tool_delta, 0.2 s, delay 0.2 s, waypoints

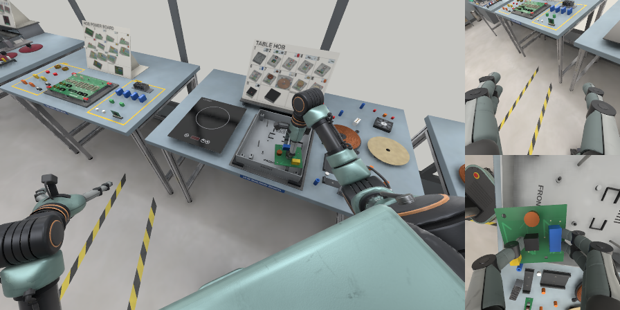R 231 574 473, 0 100 0, 17 0 98, 51, tips 0 -34 145, 12 34 147, -12 34 147. L -444 469 238, -42 59 69, 91 24 34, 126, tips 0 75 145, 12 -74 147, -12 -74 147. Base. Head -22 52. Camera 1537, 0 79 61, 100 0 0

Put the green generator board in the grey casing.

R534564504500500520485t500522494i500481496m500481496 L500500502500500500500 B500500500
